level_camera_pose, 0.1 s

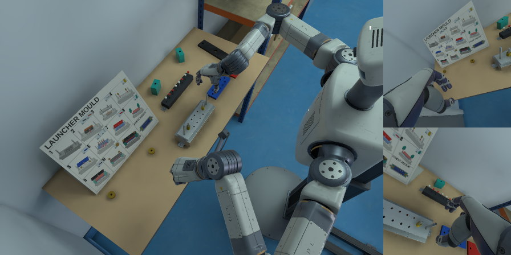R 68 880 737, -1 100 -2, -78 0 62, 70, tips 15 4 124, 24 89 125, 6 89 126, -10 40 66, -21 39 59. L -15 801 298, 1 100 0, 96 -1 -29, 23, tips 14 -28 125, 24 -65 125, 6 -66 126, -10 -40 66, -22 -39 60. Base. Camera 1045, 0 86 51, 100 0 0
R517720434499600498422500562070t500500500i500500500m500500500r500500500l500500500 L496700325501600500596499471023t500500500i500500500m500500500r500500500l500500500 B500500500

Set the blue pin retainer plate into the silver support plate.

R524722447500600499419500559070 Lt500501499m500500499l500500499
